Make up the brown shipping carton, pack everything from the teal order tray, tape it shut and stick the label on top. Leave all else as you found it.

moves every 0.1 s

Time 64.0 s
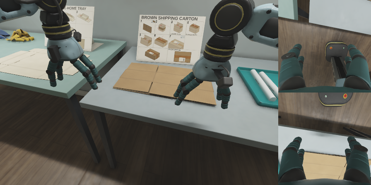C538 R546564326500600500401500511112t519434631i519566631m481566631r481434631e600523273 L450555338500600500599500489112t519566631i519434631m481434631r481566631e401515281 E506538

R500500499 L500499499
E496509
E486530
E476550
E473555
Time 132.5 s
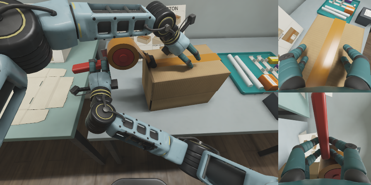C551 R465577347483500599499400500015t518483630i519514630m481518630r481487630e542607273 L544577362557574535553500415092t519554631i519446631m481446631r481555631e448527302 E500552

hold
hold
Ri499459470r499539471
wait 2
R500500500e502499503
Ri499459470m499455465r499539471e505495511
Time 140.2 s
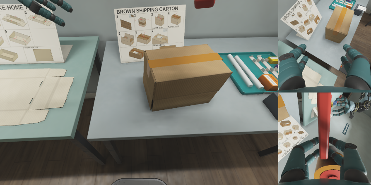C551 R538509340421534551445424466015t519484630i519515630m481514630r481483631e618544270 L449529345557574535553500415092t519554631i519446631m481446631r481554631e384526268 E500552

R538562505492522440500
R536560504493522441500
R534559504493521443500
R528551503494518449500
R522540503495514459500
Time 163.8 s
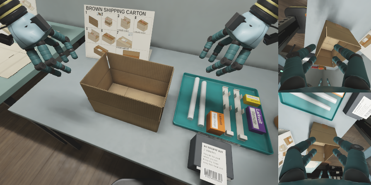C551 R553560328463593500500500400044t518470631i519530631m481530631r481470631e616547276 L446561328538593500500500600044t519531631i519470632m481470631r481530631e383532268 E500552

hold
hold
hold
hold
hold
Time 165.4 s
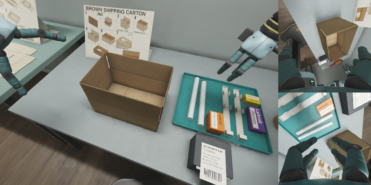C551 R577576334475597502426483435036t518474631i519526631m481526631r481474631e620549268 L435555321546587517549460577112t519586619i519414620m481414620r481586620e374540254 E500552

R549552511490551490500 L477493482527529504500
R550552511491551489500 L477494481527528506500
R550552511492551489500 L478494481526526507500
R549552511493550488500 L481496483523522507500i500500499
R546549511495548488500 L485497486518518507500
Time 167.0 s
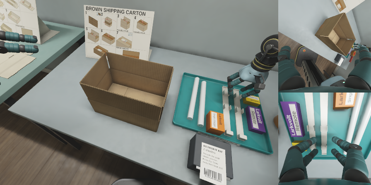C551 R606610341500600500406500533036t518474631i519526631m481526631r481474631e621555266 L425553313547582533578444528112t519587618i519414619m481412618r481588618e372550237 E500552

R499545492500501500500e502505494
R499547492
R500543494
R500536496
R500528498
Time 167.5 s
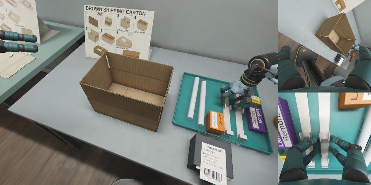C551 R606626339500600500406500534036t518474631i519526631m481526631r481474631e621558265 L425553313547582533578444528112t519587618i519414618m481412618r481588618e372550237 E500552

R500518499
Rt500504500i500495500m500496500r500504500
R500503499
Rt500504500i500495500m500496500r500504500
Rt500504500i500495500m500496500r500504500
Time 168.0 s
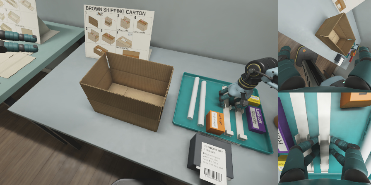C551 R606630339500600500406500534027t518478631i519521631m481522631r481478631e621559265 L425553313547582533578444528112t519587618i519414619m481412618r481588618e372550237 E500552

Rt500504500i500495500m500496500r500504500
Rt500504500m500496500r500504500
Rt500504499i500493498m500494499r500506499
Rt500512495i500479491m500482493r500518493
R500497499t500520491i500468484m500473486r500528486
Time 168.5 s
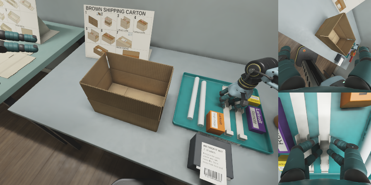C551 R606630339500600500406500534021t518481630i519519631m481509628r481491628e621559265 L424553313547582533578444528112t519587618i519414618m481412618r481588618e372550237 E500552

R500485499i500470484m500478488r500522488
R497470499501499500500t500519493i500470486m500487493r500514493
R485453499501495501500t500517494i500472487m500489495r500511495
R470442499502489501500t500516495i500473488m500490496r500510496
R453436499503483502500t500515495i500475489m500491496r500509496
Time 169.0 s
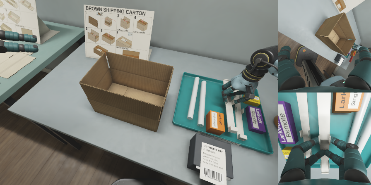C551 R601616339499600502404499528021t518481630i519518631m481506626r481494627e622556264 L424553313547582533578444528112t519587618i519414618m481412618r481588618e372550237 E500552

R442434499504478502500t500514495i500476490m500493496r500507496 L499500499
R434434499504475502500t501512496i500479492m500495498r500505498
R431435499504474503500t501511497i500481493m500497499r500503499
R429435499504474503500t500510497i500482493m500498499r500502499
R428436499505473503500t500509497i500483494m500499499r500501499
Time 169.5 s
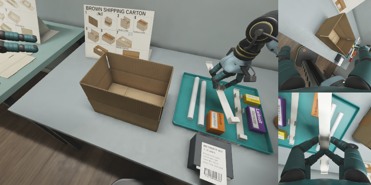C551 R575590339495600507400496496021t519481631i519519631m481507627r481494627e619552270 L424553313547582533578444528112t519587618i519414619m481412618r481588618e372550237 E500552

R425440498505472503500i500485495m500500499r500500499e475482537
R422444498505470503500t500508497i500486495m500501500r500499500e470481540
R418452498505469503500i500485495
R414459498506468503500t500510497i500483494m500498500r500502500
R411468498506467504500t500511497i500481493m500495499r500505499
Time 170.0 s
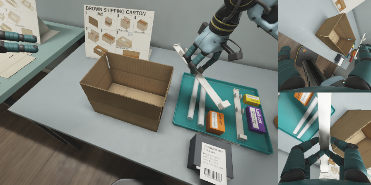C551 R544571339489599511410495456022t519481631i519519631m481507627r481493627e607546286 L424553313547582533578444528112t519587618i519414619m481412618r481588618e372550237 E500552

R409475498507466504500t500512496i500480492m500494498r500506498
R407481498507465504500m500496498r500504498
R406486498507464504500t500510497i500483494m500498499r500502499
R405489499507464504500t500509497i500484494m500500499r500500499
R407493499507465504500t500508498i500486495m500501500r500499500
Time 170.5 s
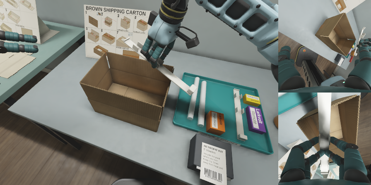C551 R508564339479597511440496420022t519481631i519519631m481507627r481493627e585541300 L424553313547582533578444528112t519587618i519414619m481412618r481588618e372550237 E500552

R415503499507468504500
R428512498506473504500i500485495m500499500r500501500
R451514498505482503500t500510497i500484494r500502499
R474510498503490503500
Rt500509497i501485495r500501500
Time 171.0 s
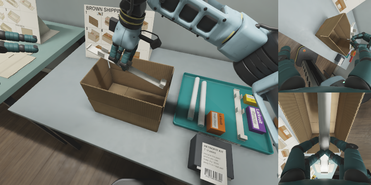C551 R485567339473596510466500406022t519481631i519519631m481508627r481493627e567541305 L425553313547582533578444528112t519587618i519414619m481412618r481588618e372550237 E500552

hold
hold
Ri501486495m500501500r500499500
Rt500508498i501486495
hold
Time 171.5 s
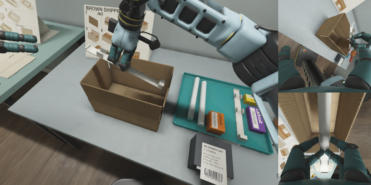C551 R485568339472596510467500406022t519481631i519519631m481508627r481492628e566542305 L425553313547582533578444528112t519587618i519414619m481412618r481588618e372550237 E500552

R502499500i501486495
Rt500509497i501485495m500499500r500501500
hold
hold
hold
R502518498t500508498i501486495r500499500
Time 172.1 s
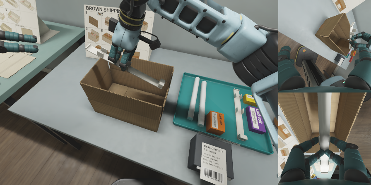C551 R485568339472596510467500406022t519481631i519519631m481508627r481493628e566542305 L425553313547582533578444528112t519587618i519414619m481412618r481588618e372550237 E500552

R502538497499499500500i501487496m500501500
R503554495497499500500
R503560493496499501500t500507498i501487496r500499500
R503562492494499500500i501487496
R501562491493498499500i501487496
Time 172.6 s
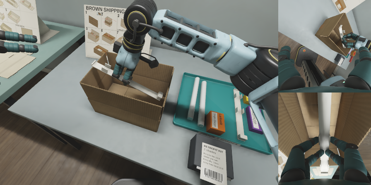C551 R485584338472596507467497406022t519481631i519519631m481509628r481491628e570551305 L425553313547582533578444528112t519587618i519414619m481412618r481588618e372550237 E500552

R499562490491498497500i501487495
R497562490490498495500i501487495r500501500
R495561491489498492500t500508497i501487495
R494559492487499488500i501486495m500499500
R494557492487499486500i501486496
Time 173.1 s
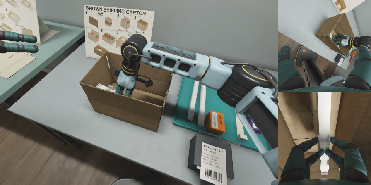C551 R484611334479597492469485406022t519481631i519519631m481509628r481492628e564561305 L425553313547582533578444528112t519587618i519414619m481412618r481588618e372550237 E500552

R495553493488499486500t500509497i501485494m500498499r500502499
R497543494492499489500t500510497i501484494m500497499r500503499
R498532496t500507498i501487496m500498499r500502499
R500519498t500502499i500496499m500499500r500499500
Rt500499500i500501500m500502500r500498500
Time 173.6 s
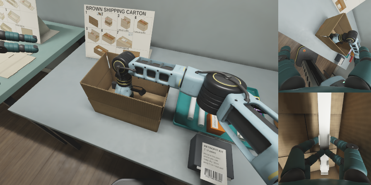C551 R483627332493598480468479408022t519481631i519519631m481507627r481493627e553566304 L425553313547582533578444528112t519587618i519414619m481412618r481588618e372550237 E500552

Rt500497500i500503500m500504501r500496501
Rt500495500i500505500m500506501r500494501
Rt500491500i500509499m500515502r500486502
Rt500495500i500506499m500515502r500485502
Rm500512502r500488502
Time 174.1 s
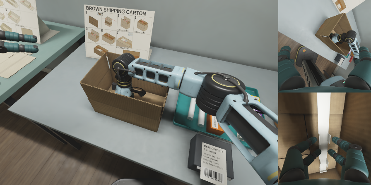C551 R483628332493598481468479408039t519472631i519527631m481519629r481481629e552567304 L425553313547582533578444528112t519587618i519414619m481412618r481588618e372550237 E500552

R501497499i500501500m500507502r500492502
R501486499m500504501
R501472500
R503450504
R505432508501501501500m500501500
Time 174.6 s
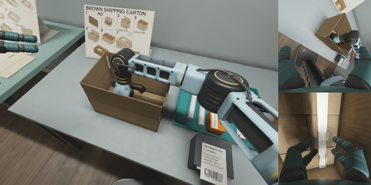C551 R483621333493598481468480408040t519472631i519528631m481527631r481473631e553564304 L425553313547582533578444528112t519587618i519414619m481412618r481588618e372550237 E500552

R505417508504501503500
R504409505507501505500
R503404502510501507500
R507405500512502508500i500499500r500501500
R525418498512509504500t500504500i500494499m500495500r500507499
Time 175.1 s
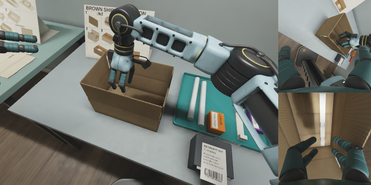C551 R484587336486599491467487407040t519472631i519528631m481527631r481473631e559548306 L425553313547582533578444528112t519587618i519414619m481412618r481588618e372550237 E500552

R548436497511517500500t500500501i500499500m500501500r500501500
R571460498509525495500t500504499i500493499m500494499r500507498
R587479498507530491500t500499500i500501500m500501500r500498500e568482483
R595493498505533490500t500500499e568486478
R597501497503535489500t500499501r500496501e568485471
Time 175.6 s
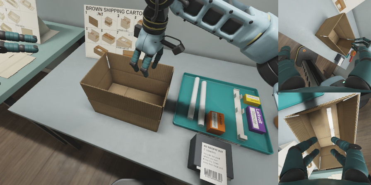C551 R509571336491599508440501420034t519474631i519524631m481525630r481476631e581539302 L425553313547582533578444528112t519587618i519414619m481412618r481588618e372550237 E500552

R597510497502535490500e565490466
R596518497501534490500
R595526498501534491500
R594532498500533492500
R593535498500533493500
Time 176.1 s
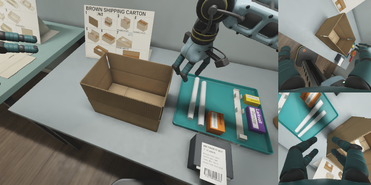C551 R546578336507599511412511455036t519474632i519526631m481526631r481474631e604539288 L424553313547582533578444528112t519587618i519414619m481412618r481588618e372550237 E500552

R593536498499533493500
R593536498499532494500
R593537498498532494500
R593537498498532495500
R592538498498532496500
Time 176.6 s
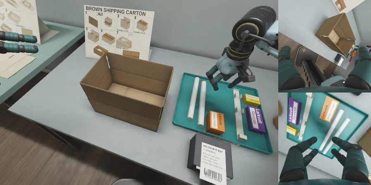C551 R581591335517598504402517495036t519474632i519526631m481526631r481474631e618546272 L424553313547582533578444528112t519587618i519414619m481412618r481588618e372550237 E500552

R591537498498531497500e514509472
R587535498498529497500e510506479
R574529498498524498500
R557522498498519498500
R536514498
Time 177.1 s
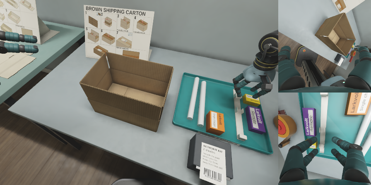C551 R612604335519598494407520530036t519474632i519526631m481526631r481474631e622549264 L424553313547582533578444528112t519587618i519414619m481412618r481588618e372550237 E500552

hold
R508503498
hold
hold
hold
hold
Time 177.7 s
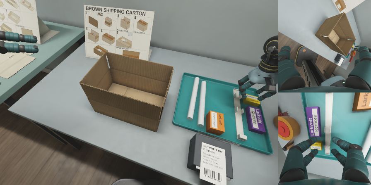C551 R617606335520598493408521535036t519474632i519526631m481526631r481474631e622550264 L424553313547582533578444528112t519587618i519414619m481412618r481588618e372550237 E500552

hold
R499500499
hold
hold
R499499499
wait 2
R500509499
R500521499
R500536499
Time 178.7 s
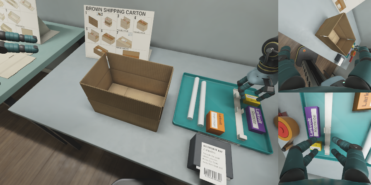C551 R617608335520598493409521534036t519474632i519526631m481526631r481474631e622550264 L424553313547582533578444528112t519587618i519414619m481412618r481588618e372550237 E500552

R500545499
R502547498
R503543497
R504535497
R504527497
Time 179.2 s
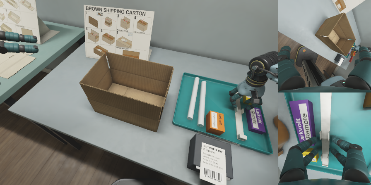C551 R617625334520598492409521535036t519474632i519526631m481526631r481474631e621554265 L424553313547582533578444528112t519587618i519414619m481412618r481588618e372550237 E500552

R502517498
Rt500506500i500496501m500496501r500505500
hold
Rt500506499i500496500m500496500r500505500
Rt500505500i500495500m500495500r500505500
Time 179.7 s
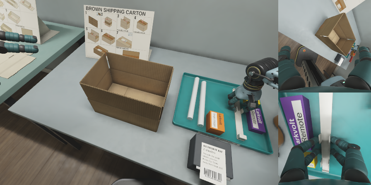C551 R618630334520598493409521534027t519479631i519523631m481522631r481478631e621555266 L424553313547582533578444528112t519587618i519414619m481412618r481588618e372550237 E500552

Rt500502499i500498499m500498499r500501499
Rt500510496i500485495m500486495r500513495
Rt500518492i500473488m500475489r500524489
Rt500520491i500468484m500472486r500528486
R500497499m500481490r500519490
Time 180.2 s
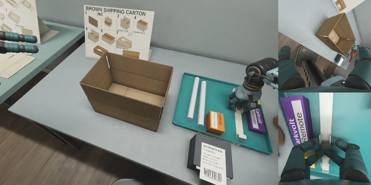C551 R618630334520598493409521534021t519483630i519521631m481506626r481495625e621555266 L424553313547582533578444528112t519587618i519414619m481412618r481588618e372550237 E500552

R499486500t500518493i500470486m500487493r500513493
R495472501t500516494i500472488m500489495r500511495
R482456502501496501500i500473489m500490496r500510496
R468445503501490503500t500514495i500474489m500491496r500509496
R452439503502484504500i500475490m500492496r500508496
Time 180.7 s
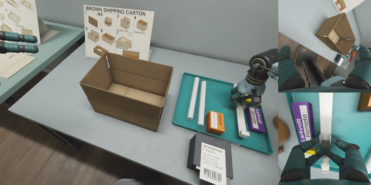C551 R614619335519598494407520532021t519483630i519521631m481506626r481494626e622553264 L424553313547582533578444528112t519587618i519414619m481412618r481588618e372550237 E500552

R441437503502479505500t500512496i500477491m500494497r500506497e497484508 Le500500502
R434437504503476505500i500479492m500495498r500505498
R431437504503475505500t500511496m500496498r500504498
R430438504503474506500t500511497i500480493r500503499
R429439504502474506500t500510497i500481493m500497498
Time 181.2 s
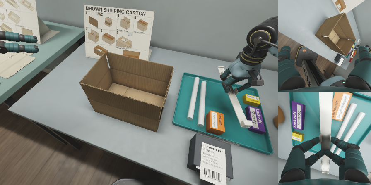C551 R589594337513599503401513503022t519483630i519521631m481506627r481494627e620547269 L424553313547582533578444528112t519587618i519414619m481412618r481588618e372550237 E500552

R428441504502473506500m500497499r500502499
R425444504503473506500t500509497i500483494m500498499
R421450505503471507500m500499500r500501500e471479535
R418457505503470507500t500508498i500484495e466478536
R414465506504469507500i500485495m500499500r500500499
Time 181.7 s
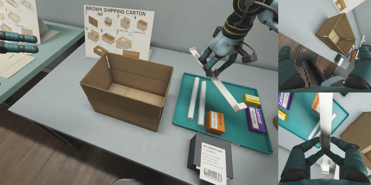C551 R560574340503599510406506467022t519482630i519521631m481507627r481493627e610540282 L424553313547582533578444528112t519587618i519414619m481412618r481588618e372550237 E500552

R412472506504468507500m500500499r500500499
R410479506504468508500t500508498i500486496m500501500r500499500
R408484506504467508500t500507498i500487496r500499501
R408488506504467509500m500501501r500499501
R407490507505466509500m500501501r500499501
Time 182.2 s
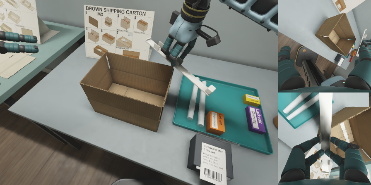C551 R525565343489599513428501431022t519482631i519521631m481508627r481492628e592535296 L424553313547582533578444528112t519587618i519414619m481412618r481588618e372550237 E500552

R407492507505466509500i500488496r500499500
R412492506505468508500t500506498m500501500r500499500
R435495504504477506500m500502500r500498500
R462497501i500489496
Ri500488496m500501500r500499500
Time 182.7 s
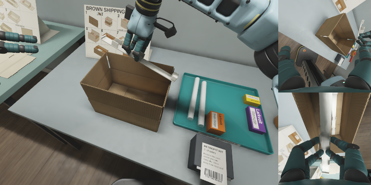C551 R496563345477597511457500409023t519482631i519521631m481510628r481490628e572534303 L425553313547582533578444528112t519587618i519414619m481412618r481588618e373550237 E500552

R496499499501498502500t500508497i500485495m500497499r500503499
Rt500510497i500483494m500495498r500505498
Ri500482494m500495498r500506498
R498502499500499501500i500483494r500503499
R488513500501495501500t500509497i500484494m500499500r500501500
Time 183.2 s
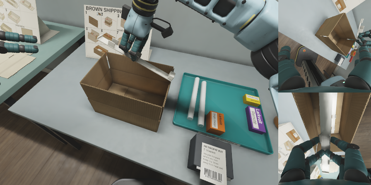C551 R494563346475596511459500409022t519482631i519521631m481507627r481493627e571534303 L425553313547582533578444528112t519587618i519414619m481412618r481588618e372550237 E500552

R479527501501492502500t500508497i500485495m500500501r500499500
R481542502502493501500t500508498i500486496m500501501r500499501
R489552502t500507498i500487496r500498501
R499558502503499499500m500501500
R505560502504500499500t500506498i500488496m500502500r500498500
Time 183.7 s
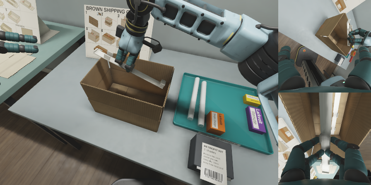C551 R488578347473596511466501406022t519482631i519521631m481508628r481492628e569541305 L425553313547582533578444528112t519587618i519414619m481412618r481588618e372550237 E500552

R506561503505501497500i500489497m500503501r500498501
R505561505506502495500r500498501
R503560506505502492500i500488496m500501500r500499500
R502559507505502489500t500507498i500487496m500499500r500501500
R501558508504501485500
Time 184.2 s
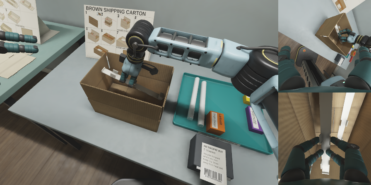C551 R490602349481597517464510407023t519482631i519521631m481510628r481490628e569550305 L425553313547582533578444528112t519587618i519414619m481412618r481588618e372550237 E500552

R500558508503501482500i500486495m500498499r500502499
R500555508502501481500
R499551507501501482500i500487496m500500499r500500499
R500542505501501487500m500501500r500499500
R500531502501500492500t500505498i500491497
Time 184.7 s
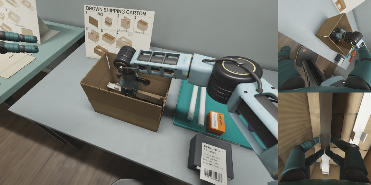C551 R490623353504598519467519408022t519482631i519521631m481509627r481491627e554557306 L425553313547582533578444528112t519587618i519414619m481412618r481588618e372550237 E500552

R501519500t500502499i500497499m500500501r500500501
Rt500499500i500501500m500501500r500499500
Rt500497500i500503500m500503500r500497500
Rt500495500i500505500m500505500r500495500
Rt500491500i500509500m500513502r500487502
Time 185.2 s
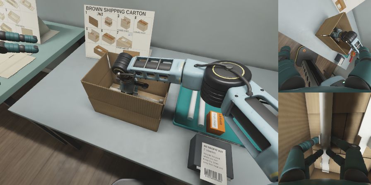C551 R490628353507598520468521408029t519479631i519524631m481512628r481488628e552559305 L425553313547582533578444528112t519587618i519414619m481412618r481588618e372550237 E500552

Rt500493500i500505500m500513503r500486503
Rt500496500i500501500m500512503r500488503
hold
Rr500496501
R501497499m500502500
